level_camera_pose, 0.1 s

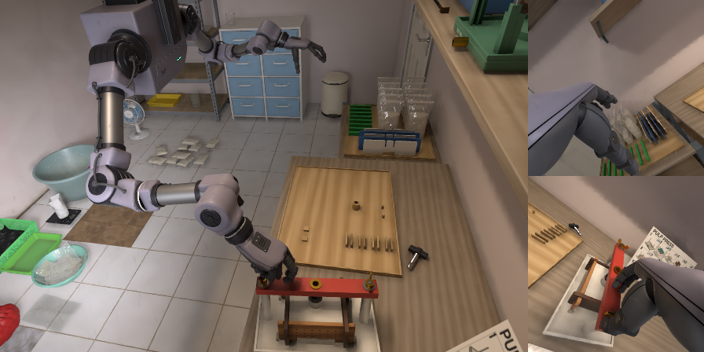R -37 674 513, 0 100 0, 95 0 -30, 56, tips 15 11 124, 24 82 125, 5 82 125, -11 40 66, -27 38 59. L 149 525 1425, 42 90 -9, -88 43 20, 96, tips 15 12 123, 26 -105 124, 5 -106 125, -16 -106 122, -40 -102 103. Base. Camera 872, -5 61 79, 100 8 0
R491669378500600500595500470056t500500500i500500500m500500500r500500500l500500500 L537631606542590491412543520096t500500500i500500500m500500500r500500500l500500500 B500500500

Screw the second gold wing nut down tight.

R497669377500600500595500469055t500501500i500499500
